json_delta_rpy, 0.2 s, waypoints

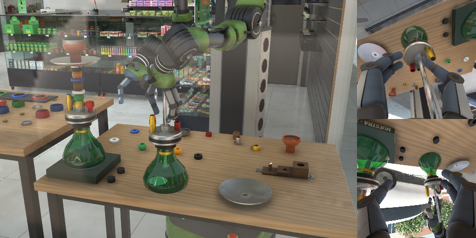R 470 -122 932, 49 41 -77, -64 77 0, 101, tips 0 -60 145, 12 58 146, -12 58 147. L 622 101 959, -14 -11 -98, -13 -98 13, 42, tips 0 23 145, 12 -36 146, -12 -36 146. Base. Camera 1451 726 1277, -79 -54 -31, -56 83 0

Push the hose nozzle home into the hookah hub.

{"right": {"position": {"x": -1.0, "y": -0.2, "z": -0.2}, "thumb": {"thumb_x": 0.0, "thumb_y": 0.3, "thumb_z": 0.0}, "index": {"index_x": 0.0, "index_y": -0.4, "index_z": 0.1}, "middle": {"middle_x": 0.0, "middle_y": -0.1, "middle_z": -0.3}}, "left": {"position": {"x": -0.8, "y": -0.2, "z": 1.9}, "rotation": {"roll": 0.4, "pitch": 0.0, "yaw": 0.0}, "grip": 0.43, "thumb": {"thumb_x": 0.0, "thumb_y": 12.5, "thumb_z": 1.1}, "index": {"index_x": 0.0, "index_y": -0.6, "index_z": 0.2}, "middle": {"middle_x": 0.0, "middle_y": -0.4, "middle_z": 0.0}}, "base": {"forward": 0.0, "left": -0.1, "turn_left": 0.0}}
